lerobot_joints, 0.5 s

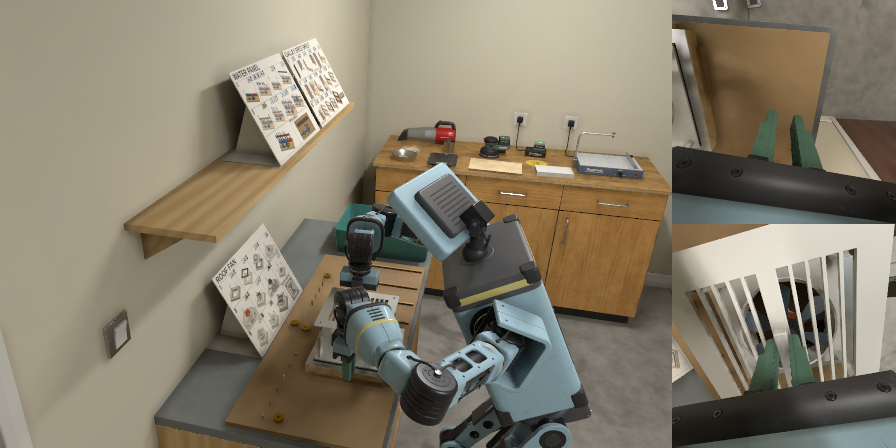R joints 125 20 -82 104 101 -99 3, 431 -36 181, 0 1 -100, -99 12 0, 14. L joints 136 60 -94 118 104 -97 42, 428 281 182, 1 1 -100, 29 96 1, 17. Torso joints 412. Base. Camera 330 1455 1141, 11 -90 -42, -99 -12 2
{"right_j1.pos": 124.6, "right_j2.pos": 19.9, "right_j3.pos": -81.5, "right_j4.pos": 104.4, "right_j5.pos": 100.9, "right_j6.pos": -98.6, "right_j7.pos": 3.1, "right_grip.pos": 12, "left_j1.pos": 135.8, "left_j2.pos": 59.6, "left_j3.pos": -94.1, "left_j4.pos": 118.2, "left_j5.pos": 104.1, "left_j6.pos": -97.1, "left_j7.pos": 42.1, "left_grip.pos": 16, "t1.pos": 411.9, "forward.pos": 0.0, "left.pos": 0.0, "turn_left.pos": 0.0}

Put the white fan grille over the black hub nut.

{"right_j1.pos": 124.2, "right_j2.pos": 17.2, "right_j3.pos": -81.8, "right_j4.pos": 102.7, "right_j5.pos": 100.1, "right_j6.pos": -98.0, "right_j7.pos": 4.0, "right_grip.pos": 0, "left_j1.pos": 135.7, "left_j2.pos": 59.7, "left_j3.pos": -94.1, "left_j4.pos": 118.2, "left_j5.pos": 104.1, "left_j6.pos": -97.0, "left_j7.pos": 42.0, "left_grip.pos": 16, "t1.pos": 411.9, "forward.pos": 0.0, "left.pos": 0.0, "turn_left.pos": 0.0}
